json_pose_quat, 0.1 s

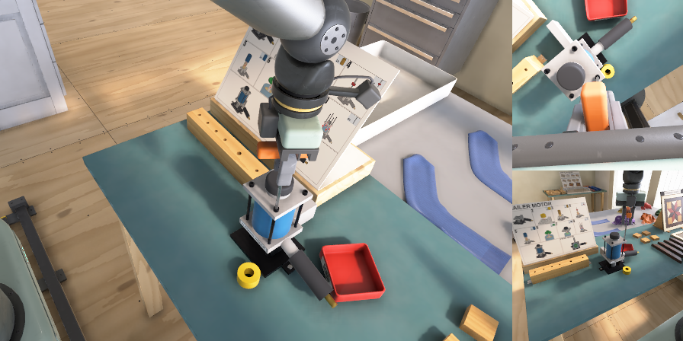R 499 -88 1090, -1 0 -100, -53 -85 0, 19. Camera 200 -342 1474, 49 51 -71, 78 -62 9
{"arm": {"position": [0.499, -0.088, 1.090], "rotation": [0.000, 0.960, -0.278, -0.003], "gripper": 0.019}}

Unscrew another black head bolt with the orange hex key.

{"arm": {"position": [0.499, -0.089, 1.089], "rotation": [0.001, 0.999, -0.038, -0.003], "gripper": 0.000}}
